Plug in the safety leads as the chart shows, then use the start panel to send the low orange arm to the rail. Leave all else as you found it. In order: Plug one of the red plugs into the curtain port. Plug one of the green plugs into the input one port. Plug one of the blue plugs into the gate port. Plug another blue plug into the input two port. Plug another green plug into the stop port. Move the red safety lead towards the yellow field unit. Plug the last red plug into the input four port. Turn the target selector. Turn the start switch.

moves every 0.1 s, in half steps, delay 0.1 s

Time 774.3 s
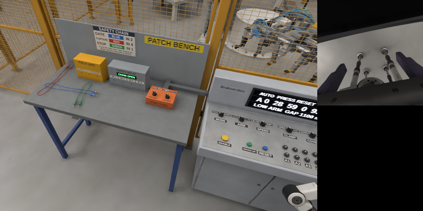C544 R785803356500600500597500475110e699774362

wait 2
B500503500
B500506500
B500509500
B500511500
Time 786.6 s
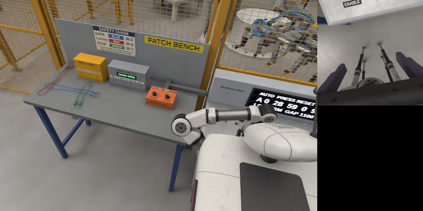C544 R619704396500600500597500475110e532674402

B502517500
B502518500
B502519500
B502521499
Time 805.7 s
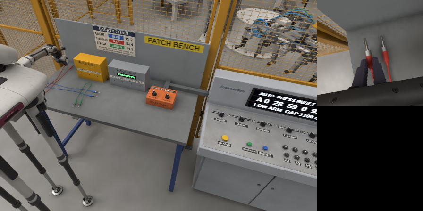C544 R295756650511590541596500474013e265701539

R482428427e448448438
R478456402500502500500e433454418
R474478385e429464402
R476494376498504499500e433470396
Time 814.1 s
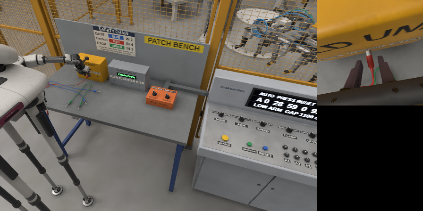C544 R360751600511591539596500472034e271689540

R435438482
R400458501e430492435
R374484518e423508428
R361500529501500498500e424522426
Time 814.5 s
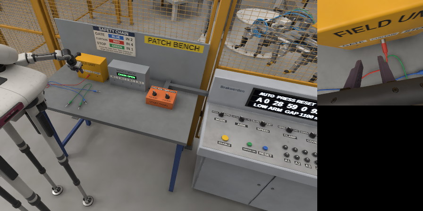C544 R341743599511591539596500472034e259687528

R359504529e432530429
R360504530e443530434
R363504537500498500500e455530445
R379506560e477528477
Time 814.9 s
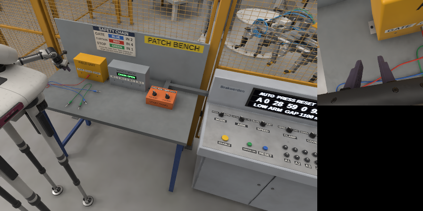C544 R313743606512591540596500472034e246693514

R403510584500498500500e501528516
R449514610500496500500e529526556
R489518626e555522586
R516518628502496501500e571518598
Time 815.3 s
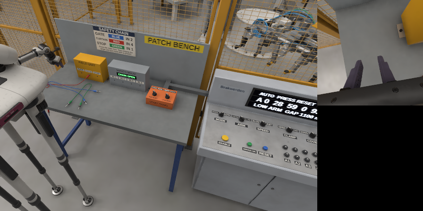C544 R300746626512591540596499473034e251699523

R524520616e576518591
R522524585502496501500
R515530552
R509524523
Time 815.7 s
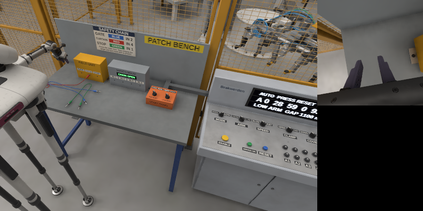C544 R303751644511591540597499475034e263703537

hold
R503500502502500501500
hold
hold
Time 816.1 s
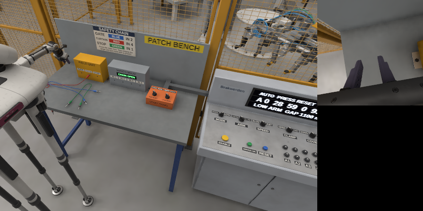C544 R304752645511591541597500476034e264704538

hold
hold
hold
hold
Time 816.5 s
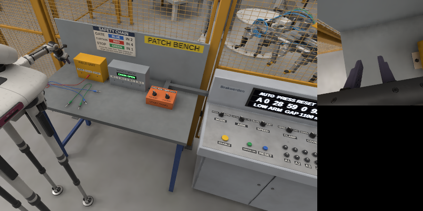C544 R304752645510591541597500476034e264704538

hold
hold
hold
hold
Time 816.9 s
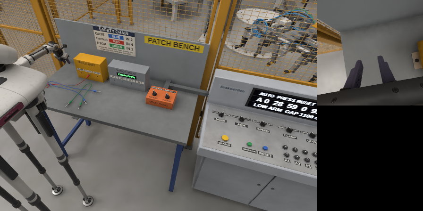C544 R304752645510591541597500476034e264704538

hold
hold
hold
hold
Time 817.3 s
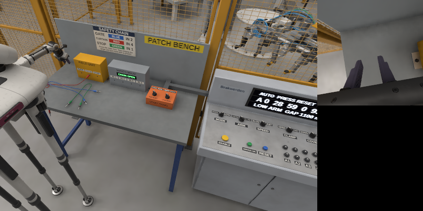C544 R304752645511591541597500476034e264704538

hold
hold
hold
hold
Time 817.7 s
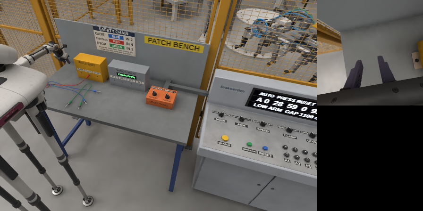C544 R304752645511591541597500476034e264704538

hold
hold
hold
hold
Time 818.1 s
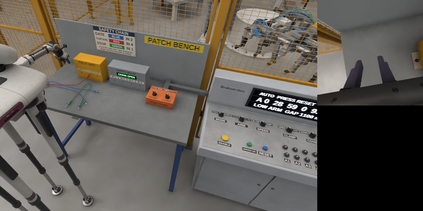C544 R304752645511591541597500476034e264704538

hold
hold
hold
hold
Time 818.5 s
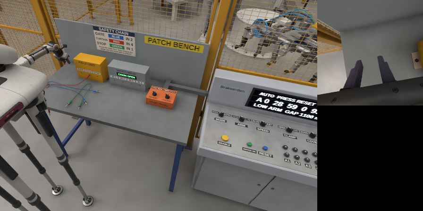C544 R304752645511591541597500476034e264704538

hold
hold
hold
hold
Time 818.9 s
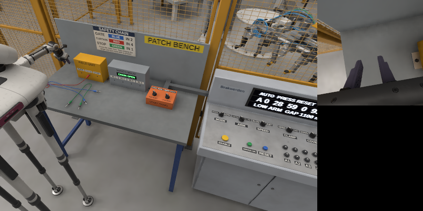C544 R304752645511591541597500476034e264704538

hold
hold
hold
hold
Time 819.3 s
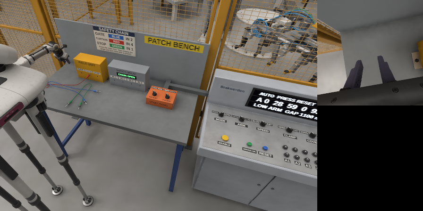C544 R304752645511591541597500476034e264704538

hold
hold
hold
hold
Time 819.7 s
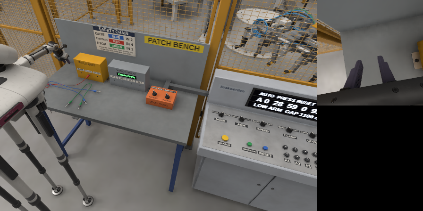C544 R304752645511591541597500476034e264704538

hold
hold
hold
hold
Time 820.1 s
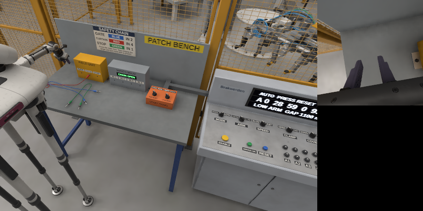C544 R304752645511591541597500476034e264704538

hold
hold
hold
hold
